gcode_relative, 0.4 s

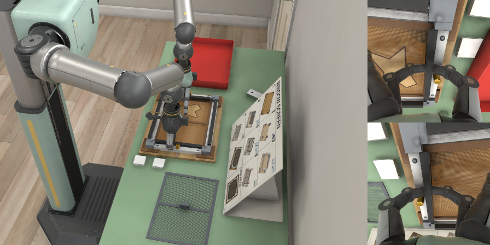R 453 -135 870, 0 -5 -100, 0 100 -5, 11, tips 0 -16 129, 23 103 129, 0 12 131, -23 102 129. L 452 132 870, 0 3 -100, 0 100 3, 11, tips 0 16 129, 23 -102 129, 0 -12 131, -23 -103 129. Base. Camera 670 -1199 2025, -12 71 -69, 99 16 0

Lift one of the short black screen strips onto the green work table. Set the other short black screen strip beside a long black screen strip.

T1 G91 G1 X-0.3 Y-0.7 Z4.4 A0.0 B0.0 C0.0 S0.4
T1 M100 (thumb) 0.0 11.0 -7.6
T1 M100 (index) 0.0 -6.6 4.7
T1 M100 (middle) 0.0 -16.8 -12.5
T1 M100 (ring) 0.0 -5.1 3.7
T2 G91 G1 X0.3 Y0.3 Z4.4 A0.0 B0.0 C0.0 S0.0
T2 M100 (thumb) 0.0 -13.3 -9.2
T2 M100 (index) 0.0 5.6 4.8
T2 M100 (middle) 0.0 21.2 -17.3
T2 M100 (ring) 0.0 6.3 5.4
